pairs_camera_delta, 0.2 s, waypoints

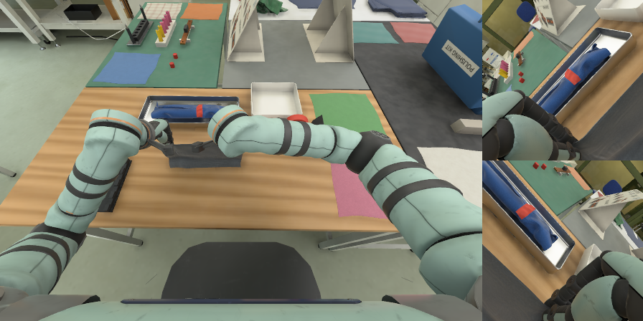R -25 -55 519, 0 46 89, 0 -89 46, 0, tips 14 32 106, 18 41 105, 6 42 107. L -207 -49 517, 0 47 88, -1 88 -47, 0, tips 12 -34 106, 17 -44 106, 2 -41 106. Base. Head 0 52. Camera 1349, 0 -51 -86

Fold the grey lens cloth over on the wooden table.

R: position x=+0 y=-38 z=-9 rotation rx=+0.9 ry=+0.0 rz=+0.0 grip=+1 thumb thumb_x=+2 thumb_y=+27 thumb_z=-12 index index_x=-3 index_y=-16 index_z=-8 middle middle_x=-3 middle_y=-9 middle_z=-5 | L: position x=+0 y=-39 z=-9 rotation rx=+0.8 ry=+0.0 rz=-0.1 grip=+1 thumb thumb_x=+3 thumb_y=-27 thumb_z=-12 index index_x=+0 index_y=+17 index_z=-8 middle middle_x=+2 middle_y=+8 middle_z=-5 | base forward=+0 left=+0 turn_left=+0.0
